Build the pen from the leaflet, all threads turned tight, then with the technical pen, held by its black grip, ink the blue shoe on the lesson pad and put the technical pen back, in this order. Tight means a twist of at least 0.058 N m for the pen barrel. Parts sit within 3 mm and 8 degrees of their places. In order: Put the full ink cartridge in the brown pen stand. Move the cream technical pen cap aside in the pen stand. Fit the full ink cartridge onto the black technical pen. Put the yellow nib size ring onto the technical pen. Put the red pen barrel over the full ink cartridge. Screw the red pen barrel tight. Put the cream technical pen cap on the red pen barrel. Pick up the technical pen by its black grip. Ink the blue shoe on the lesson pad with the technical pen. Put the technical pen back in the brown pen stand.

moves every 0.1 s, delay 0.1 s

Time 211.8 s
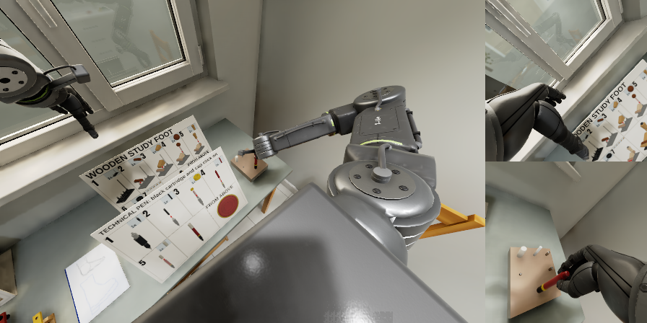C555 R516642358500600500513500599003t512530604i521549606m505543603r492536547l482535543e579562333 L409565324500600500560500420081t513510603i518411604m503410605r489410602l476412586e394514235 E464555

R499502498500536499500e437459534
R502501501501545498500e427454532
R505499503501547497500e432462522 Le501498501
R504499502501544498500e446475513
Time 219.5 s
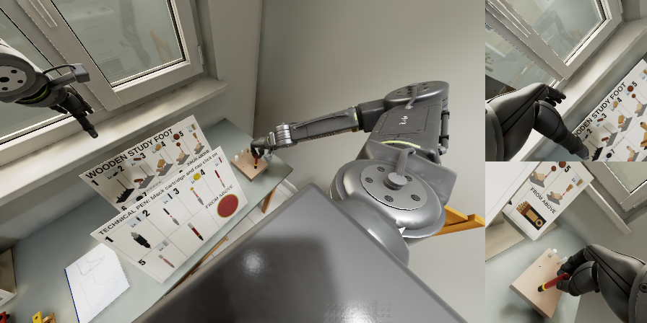C555 R515641358502600499438502579005t512530605i521547606m505546605r492535548l482534543e590556326 L409565325500600500560500420081t513510603i518411604m503410605r489410602l476412586e394513235 E464555

R500503500502559500500
R501503499502548500500
R501503499501538499500
R501503498500531499500e476508514
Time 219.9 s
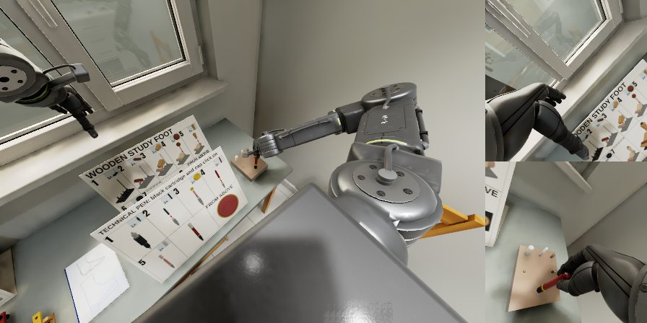C555 R516641358500600500499500600004t512530605i520547606m505546605r491536547l482535543e582561332 L409565325500600500560500420081t513510603i518411604m503410605r489410602l476412586e394513235 E464555

R499504497499529500500e464490522
R499505497499535499500e441465533
R501503500500544498500e425454535
R504502503501549497500i498490496m500497499e425459527 Le501499501
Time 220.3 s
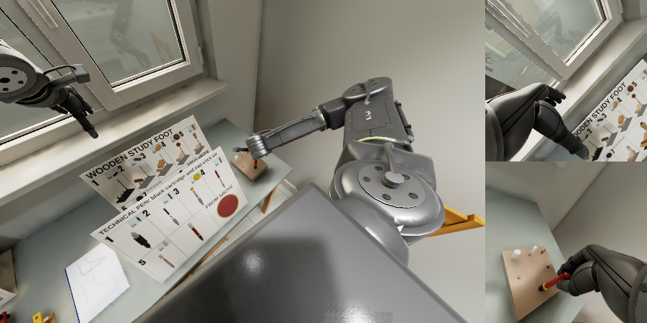C555 R514642357498600499536502593004t512530605i521548607m504545604r491536547l482535543e565553341 L409565325500600500560500420081t513510603i518411604m503410605r489410602l476412586e394513236 E464555

R504501503502547497500e439472516
R503501501501536498500e459486508 Le500501500
hold
R502501499500509499500
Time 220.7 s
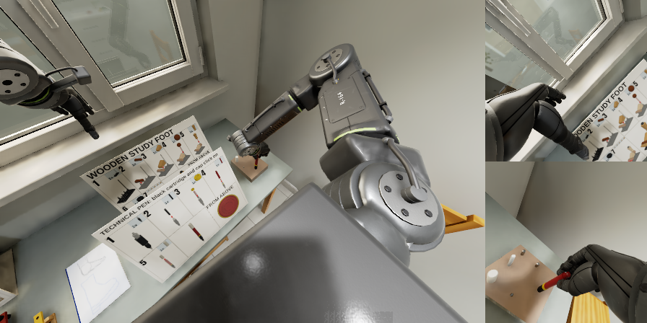C555 R516642357500600501577500564003t512531604i522548606m504546605r491536547l482535543e551546344 L409566324500600500560500420081t513510603i518411604m503410605r489410602l476412586e395513235 E464555

Rt504513496i496489496
R501502500
hold
Rt502506498i499494498m500498499
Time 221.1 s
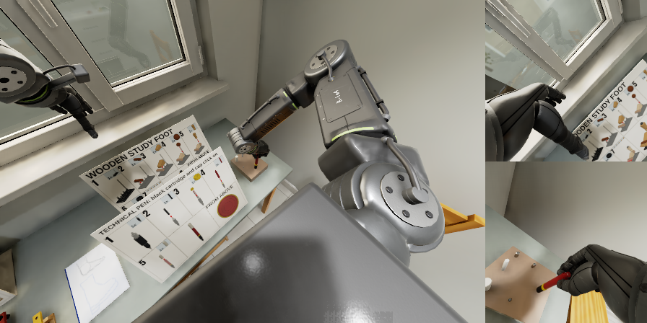C555 R516641358501600501580499561003t512531604i521548607m504546605r491536547l482535543e550546344 L409565324500600500560500420081t513510603i518411604m503410605r489410602l476412586e395513235 E464555

R501501499t500499500i501499500m501500500
R501500499i500501500m500501500
R501499499t500499500i500502500m500502500
R500499499500493500500t500498500m499503500
